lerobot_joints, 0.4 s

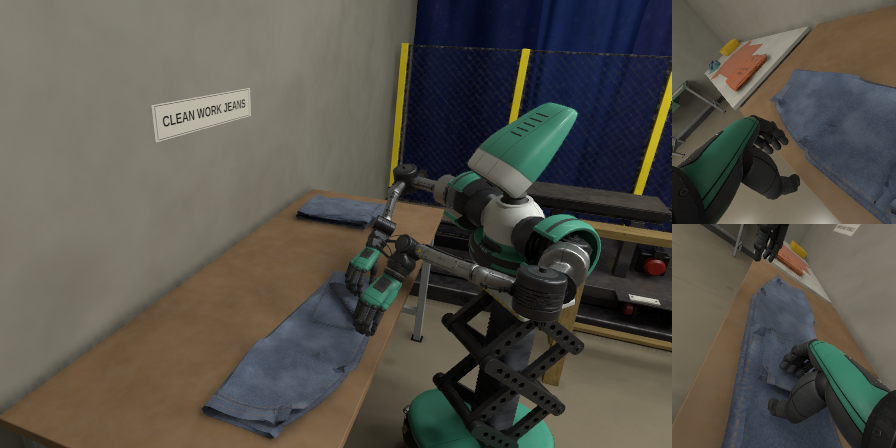R joints 101 75 -107 132 56 -39 39, 448 -152 857, 6 11 -99, 84 53 11, 48, tips 15 15 124, 21 78 125, 4 78 125, -13 79 121, -28 80 110. L joints 108 41 -98 112 57 -87 102, 547 117 933, 5 -8 -100, -88 -47 -1, 48, tips 15 -16 124, 21 -78 125, 4 -79 125, -12 -78 122, -28 -81 109. Torso joints 204. Base. Camera 949 1022 1620, -29 -87 -39, -95 30 4
{"right_j1.pos": 100.7, "right_j2.pos": 75.3, "right_j3.pos": -106.6, "right_j4.pos": 132.0, "right_j5.pos": 55.7, "right_j6.pos": -39.1, "right_j7.pos": 39.4, "right_grip.pos": 50, "right_thumb_x.pos": 15.0, "right_thumb_y.pos": 15.5, "right_thumb_z.pos": 124.4, "right_index_x.pos": 21.1, "right_index_y.pos": 78.2, "right_index_z.pos": 125.3, "right_middle_x.pos": 3.7, "right_middle_y.pos": 78.3, "right_middle_z.pos": 125.5, "right_ring_x.pos": -12.6, "right_ring_y.pos": 78.8, "right_ring_z.pos": 121.4, "right_little_x.pos": -28.0, "right_little_y.pos": 80.2, "right_little_z.pos": 109.5, "left_j1.pos": 108.2, "left_j2.pos": 41.4, "left_j3.pos": -97.9, "left_j4.pos": 111.5, "left_j5.pos": 57.2, "left_j6.pos": -87.1, "left_j7.pos": 101.9, "left_grip.pos": 50, "left_thumb_x.pos": 15.0, "left_thumb_y.pos": -15.5, "left_thumb_z.pos": 124.4, "left_index_x.pos": 21.2, "left_index_y.pos": -78.4, "left_index_z.pos": 125.2, "left_middle_x.pos": 4.0, "left_middle_y.pos": -78.5, "left_middle_z.pos": 125.3, "left_ring_x.pos": -12.4, "left_ring_y.pos": -78.4, "left_ring_z.pos": 121.9, "left_little_x.pos": -27.5, "left_little_y.pos": -80.8, "left_little_z.pos": 109.2, "t1.pos": 203.9, "forward.pos": 0.0, "left.pos": 0.0, "turn_left.pos": 0.0}

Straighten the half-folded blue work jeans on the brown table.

{"right_j1.pos": 100.3, "right_j2.pos": 72.6, "right_j3.pos": -111.1, "right_j4.pos": 128.9, "right_j5.pos": 51.5, "right_j6.pos": -35.1, "right_j7.pos": 41.4, "right_grip.pos": 47, "right_thumb_x.pos": 15.0, "right_thumb_y.pos": 17.5, "right_thumb_z.pos": 124.4, "right_index_x.pos": 21.1, "right_index_y.pos": 76.2, "right_index_z.pos": 125.3, "right_middle_x.pos": 3.7, "right_middle_y.pos": 76.3, "right_middle_z.pos": 125.5, "right_ring_x.pos": -12.6, "right_ring_y.pos": 76.8, "right_ring_z.pos": 121.4, "right_little_x.pos": -27.0, "right_little_y.pos": 79.2, "right_little_z.pos": 109.5, "left_j1.pos": 108.1, "left_j2.pos": 41.4, "left_j3.pos": -97.9, "left_j4.pos": 111.5, "left_j5.pos": 57.1, "left_j6.pos": -87.0, "left_j7.pos": 102.0, "left_grip.pos": 50, "left_thumb_x.pos": 15.0, "left_thumb_y.pos": -15.7, "left_thumb_z.pos": 124.4, "left_index_x.pos": 21.2, "left_index_y.pos": -78.7, "left_index_z.pos": 125.1, "left_middle_x.pos": 4.0, "left_middle_y.pos": -78.9, "left_middle_z.pos": 125.3, "left_ring_x.pos": -12.4, "left_ring_y.pos": -78.6, "left_ring_z.pos": 121.9, "left_little_x.pos": -27.5, "left_little_y.pos": -81.0, "left_little_z.pos": 109.2, "t1.pos": 204.8, "forward.pos": 0.0, "left.pos": 0.0, "turn_left.pos": 0.0}
